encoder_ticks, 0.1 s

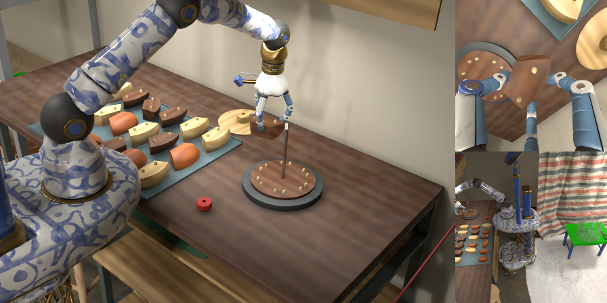R joints 16 47 7 73 -6 61 -19, 625 -117 133, -2 1 -100, 98 19 -1, 59, tips 0 -45 147, 30 16 146, -29 18 146. Torso joints 578. Base. Camera -479 -956 918, 62 56 -54, 67 -74 1
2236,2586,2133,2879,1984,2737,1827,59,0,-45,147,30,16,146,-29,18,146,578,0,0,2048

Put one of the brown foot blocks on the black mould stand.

2293,2623,2154,2812,1954,2770,1660,44,0,-25,142,28,6,144,-22,4,142,578,0,0,2048
